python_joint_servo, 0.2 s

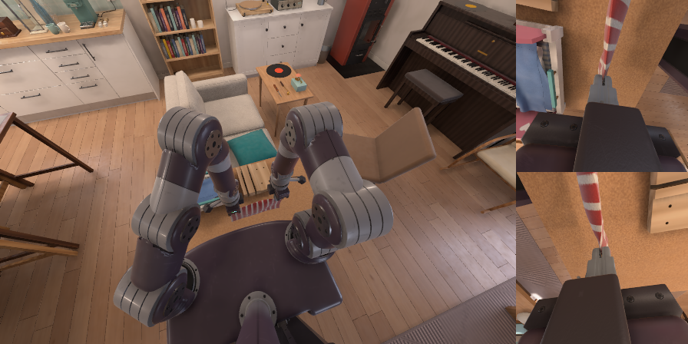R joints 2 -3 69 104 -2 12 -90, 282 -200 216, -4 -1 -100, 100 0 -4, 2. L joints -41 49 -8 137 -4 2 -45, 282 -2 217, 0 1 -100, -100 0 0, 2. Torso joints 847. Base. Camera 7 -22 948, 50 -16 -85, -30 -95 0
right.servo_j([0.036, -0.055, 1.212, 1.818, -0.039, 0.205, -1.573])
right.gripper.move(0.002)
left.servo_j([-0.709, 0.860, -0.140, 2.396, -0.065, 0.031, -0.792])
left.gripper.move(0.002)
torso.move(0.847)
base.move(0.000, 0.000, 0.000)

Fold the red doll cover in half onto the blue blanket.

right.servo_j([-0.076, -0.064, 1.168, 1.817, 0.018, 0.259, -1.516])
right.gripper.move(0.001)
left.servo_j([-0.617, 0.781, -0.091, 2.421, -0.321, 0.034, -0.629])
torso.move(0.841)
